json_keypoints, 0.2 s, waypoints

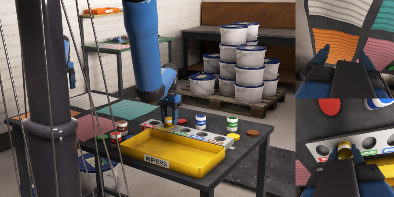R 476 -57 903, 0 0 -100, 1 -100 0, 45. L 419 550 997, 0 0 -100, 0 -100 0, 94. Base. Camera -801 -909 1485, 76 58 -30, 60 -80 -3
{"right": {"points": [475.8, -57.0, 1022.9, 475.6, -24.5, 902.8, 476.0, -89.5, 902.9]}, "left": {"points": [419.5, 550.4, 1117.2, 419.4, 493.4, 997.2, 419.4, 607.4, 997.2]}, "base": [0.0, 0.0, 0.000]}

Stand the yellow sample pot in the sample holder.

{"right": {"points": [474.6, -56.9, 1020.6, 474.3, -15.0, 900.5, 474.8, -99.1, 900.6]}, "left": {"points": [419.7, 550.4, 1117.0, 419.7, 493.5, 997.0, 419.7, 607.5, 997.0]}}
